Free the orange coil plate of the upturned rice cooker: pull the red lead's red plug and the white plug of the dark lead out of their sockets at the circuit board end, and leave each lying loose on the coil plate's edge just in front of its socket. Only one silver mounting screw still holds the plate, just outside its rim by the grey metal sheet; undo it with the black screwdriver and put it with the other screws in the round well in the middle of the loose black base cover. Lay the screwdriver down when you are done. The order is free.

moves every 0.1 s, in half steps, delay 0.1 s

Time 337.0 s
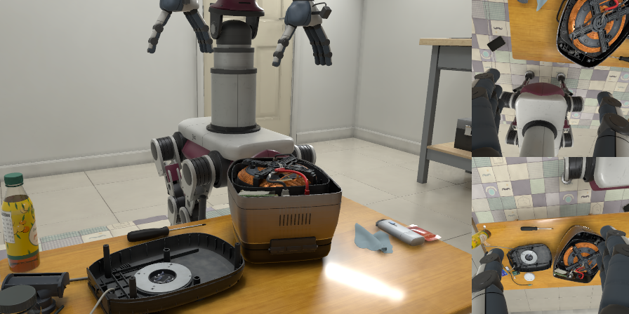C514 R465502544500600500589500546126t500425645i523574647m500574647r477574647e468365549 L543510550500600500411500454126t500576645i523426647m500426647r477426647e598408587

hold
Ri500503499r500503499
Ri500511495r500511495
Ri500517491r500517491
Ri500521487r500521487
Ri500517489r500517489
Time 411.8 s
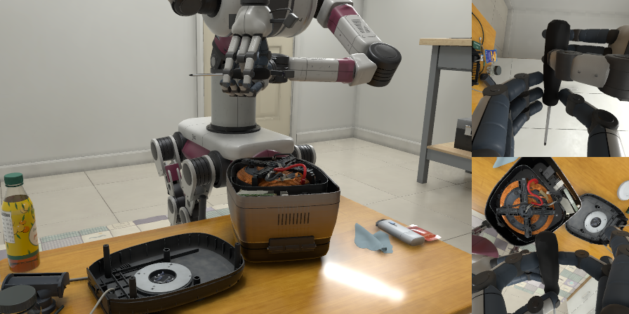C514 R510518493500600500452500412018t500479628i523578645m500515629r477578645e441423513 L499516501452500412497400502018t500519645i523483647m500483647r477484647e603515575

Lm500500499r500505500
R500500500 Li500499500r500505500
Lm500499500r500505500
Lr500505500
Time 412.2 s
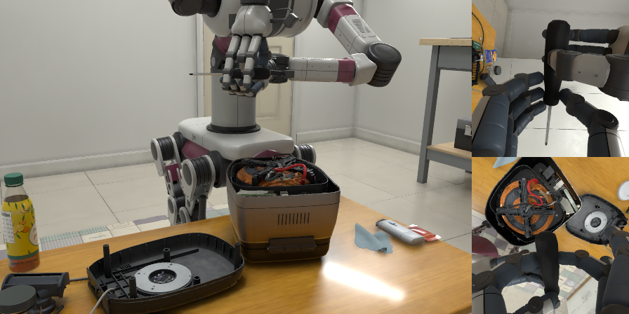C514 R510518493500600500452500412018t500479628i523578645m500515629r477578645e441423513 L499516501452500412497400502020t500521645i523482647m500484646r477490647e603515575

Lr500505500
Lt500495499i500503499m500502499r500502499
Lt500487495i500507497m500506497r500505497
Lt500480491i500511496m500510496r500508495
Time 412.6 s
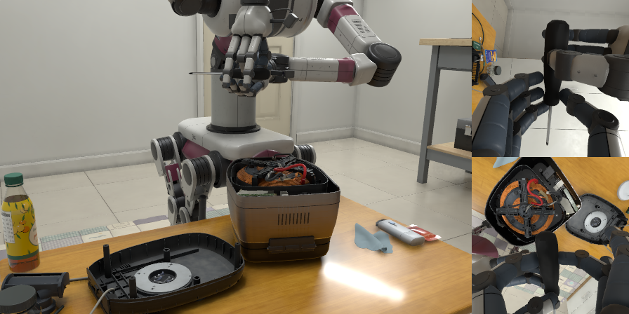C514 R509518493500600500452500412018t500479628i523578645m500515629r477578645e441423513 L499516501452500412497400502018t500520645i523483647m500484647r477493647e603515575

Lt500480491i500511496m500510496r500510495
hold
hold
Rt500509495m500488495 Lm500510497
Rt500500501m500499500
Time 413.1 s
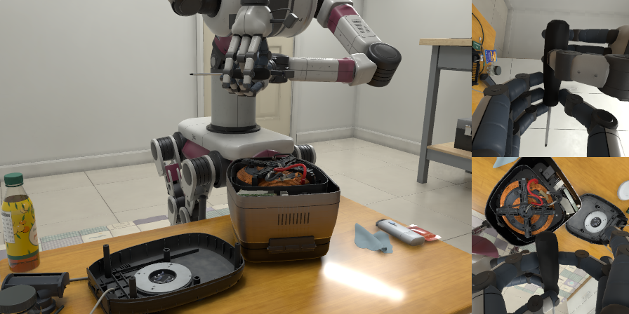C514 R510518493500600500452500412018t500479628i523578645m500515629r477578645e441423513 L499516501452500412497400502015t500518644i523484646m500485646r477493646e603515575

Rt500499500m500501500
Rt500498500m500502500
Rt500497499m500502500
Rt500493500i500507497m500508500r500507496
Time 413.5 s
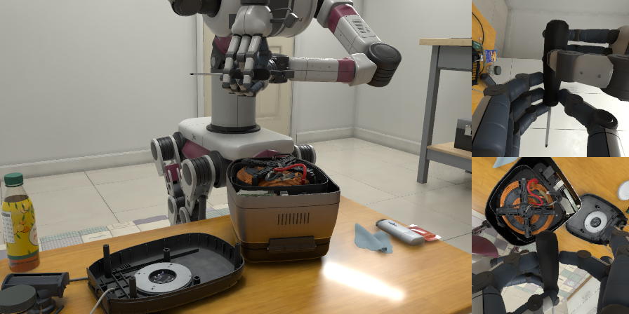C514 R510517493500600500452500412024t500476629i523578645m500518630r477578645e441423513 L499516501452500412497400502015t500518644i523484646m500485646r477493646e603515575

Rt500491501i500513493m500511500r500514492
Rt500496500i500514492m500508500r500517490
Ri500513491r500513491
Ri500511493r500511492
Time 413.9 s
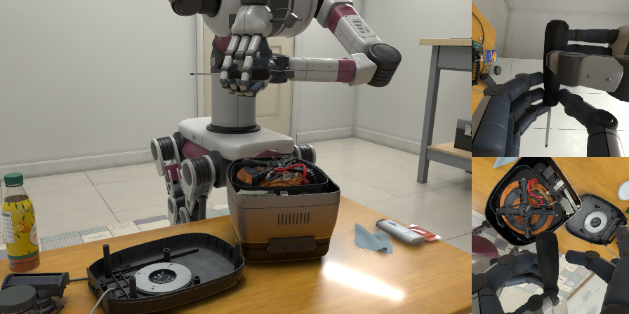C514 R510518493500600500452500412039t500470629i523592637m500527630r477594636e441423513 L499516501452500412497400502015t500518644i523484646m500485646r477493646e603515575

Rt500501500i500508494r500508494
Ri500506495
Ri500503497r500502498
Ri500502498
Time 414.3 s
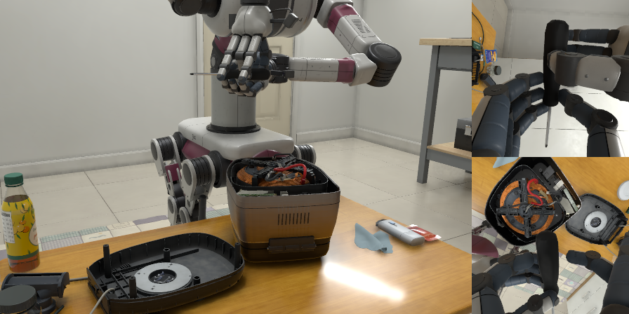C514 R510518493500600500452500412038t500471629i523598633m500527630r477601631e441423513 L499516501452500412497400502015t500518644i523484646m500485646r477493646e603515575

Rr500502498
Rr500503497
Ri500502498
L500500500498500498500
L500502500495500493500
L502508500491500485500
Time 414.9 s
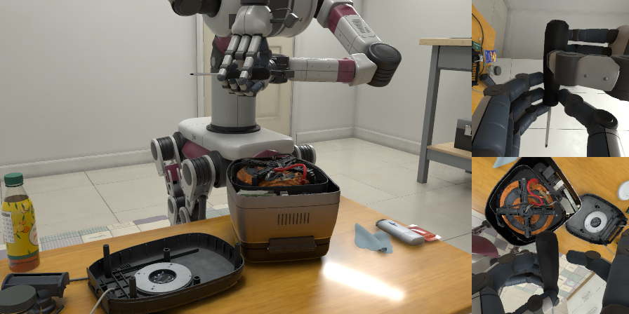C514 R510518493500600500452500412038t500471629i523596635m500527630r477600631e441423513 L499516501452500412495400504015t500518644i523484646m500485646r477493646e603515575

L504516497484500472500
L506522497478500459500
L507524497472500448500
L511526494469500443500
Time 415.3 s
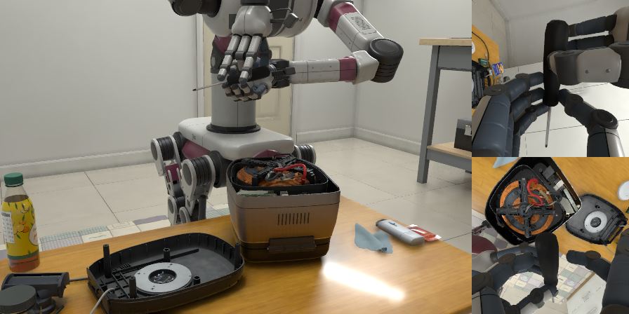C514 R510518493500600500452500412038t500471629i523595635m500527630r477600631e441423513 L500521500452500412468407518015t500518644i523484646m500485646r477493646e604510572

L513526491468500441500
L515526491468500441500
L518522488466500441500
L522518488467500443500
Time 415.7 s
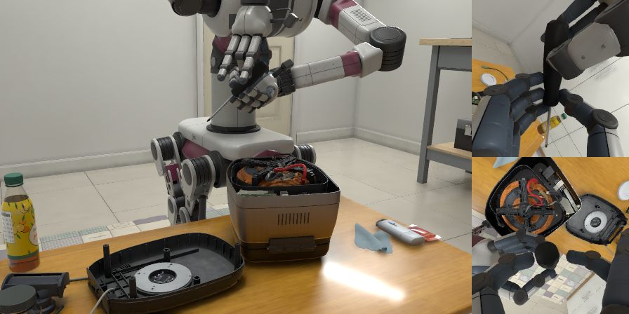C514 R510518493500600500452500412038t500471629i523595635m500527630r477600631e441423513 L504526498452500412432436537015t500518644i523484646m500485646r477493646e605501567

L522514488469500443500
L524512485469500443500
L524510485471500446500
L520506488474500452500
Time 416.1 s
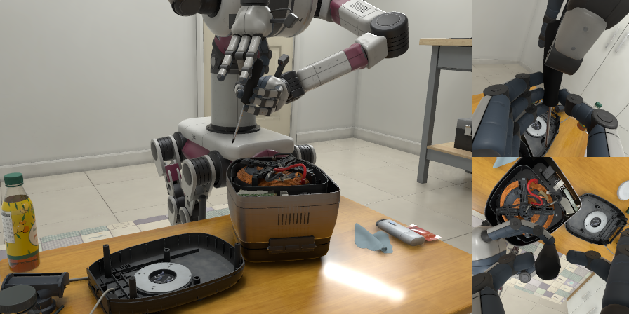C514 R510518493500600500452500412038t500471629i523595635m500527630r477600631e441423513 L508529496452500412414478547015t500518644i523484646m500485646r477493646e605492564

L515502491481500465500
L509502494488500478500
hold
hold
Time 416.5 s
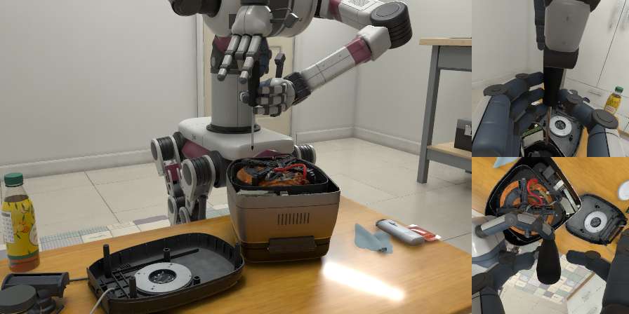C514 R510518493500600500452500412038t500471629i523595635m500527630r477600631e441423513 L511529494452500412412499548015t500518644i523484646m500485646r477493646e605488562

L500500500500500500500
R500500500
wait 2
Rt500505500i500507494m500495500r500502498 L498500498498500500500t500473487i500516494m500515494r500514494
L498500498496500501500t500470484i500518493m500517493r500516493
L498500498t500469483r500516492
Rt500503500m500495500 Lm500518492
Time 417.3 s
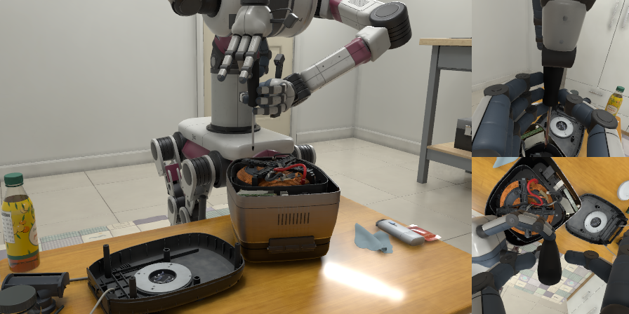C514 R510518493500600500452500412031t500474629i523599633m500523630r477600632e441423513 L510530494452499412412500548014t500517644i523484646m500486646r477493646e604489562

Rm500495500r500503497
Rt500503500
Rt500503500m500495501
Rt500504500m500495501
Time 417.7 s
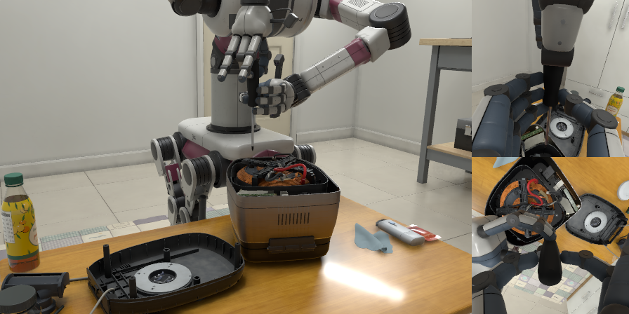C514 R510518493500600500452500412022t500477629i523600631m500518631r477599632e441423513 L510529494452498412412500548014t500517644i523484646m500486646r477493646e604489562

Rt500502498m500495498r500503497
Rt500509495i500499500m500485491r500501499
Rt500515490i500496503m500476482r500498502
Rt500518489i500494505m500473480r500495504 Lt500484493i500509497m500509497r500508496
Rt500518489i500495504m500472479r500494504 Lt500501500i500501500m500501500r500501500
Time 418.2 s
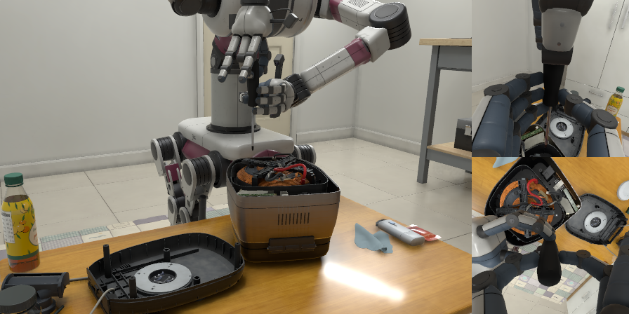C514 R509518492500600500452500412020t500479628i523595636m500517630r477597634e441423513 L510529494452498412412500548014t500517644i523484646m500486646r477493646e604489562

Ri500497502m500471478r500494504 Lt500502500i500499500m500499500r500499500
Rt500520489i500497502m500469477r500495504 Lt500502500i500497500m500497500r500497500
Rr500493504 Lt500503500i500496500m500496500r500496500
Ri500497502 Lt500508500i500492500m500492500r500487500
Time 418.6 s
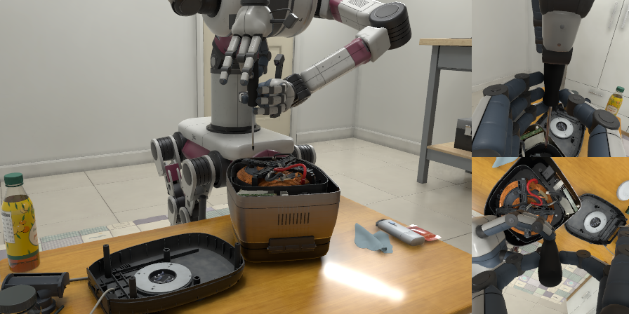C514 R510518493500600500452500412018t500480628i523590639m500517630r477590639e441423513 L510529494452498412412500548020t500520644i523482647m500483646r477491646e604489562

Lt500513500i500491500m500490500r500481500
Ri500497502m500469476r500496502 Lr500484500
Rt500516491i500497502m500472480r500494503 Lt500505501
Rt500513493i500496502m500477485r500493503 Lt500500501
